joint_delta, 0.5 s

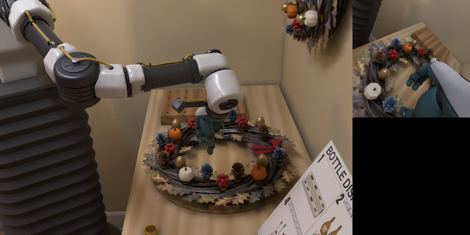R joints 4 73 77 109 -88 -88, 340 -542 130, 0 -1 -100, 26 97 -1, 41, tips 15 19 124, 24 74 125, 6 74 125, -10 42 61, -22 39 55. Torso joints 416. Base. Camera -140 -1354 721, 39 79 -47, 88 -47 -6

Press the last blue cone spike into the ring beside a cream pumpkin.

R535561647521595770499t500501500i500500500m500500500r500500504l500500504 B500500500
